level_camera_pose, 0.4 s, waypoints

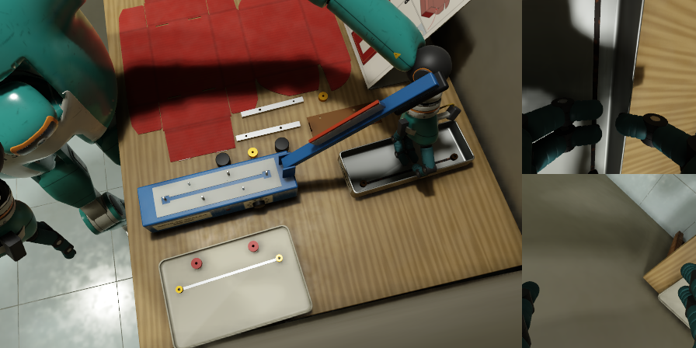R -360 544 50, -23 88 -42, 52 48 71, 126, tips 0 -75 146, 12 74 147, -12 74 147. L 283 795 302, 10 89 -43, 26 -45 -86, 10, tips 0 14 129, 12 -13 130, -12 -13 130. Base. Camera 829, -4 94 34, 100 5 0
R410636262477588458552548571126t500500500i500500500m500500500 L571699325510589457526455414010t500500500i500500500m500500500 B500500500

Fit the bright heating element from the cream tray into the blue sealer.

L565690335510589457526455414010t500499500i500499500m500499500
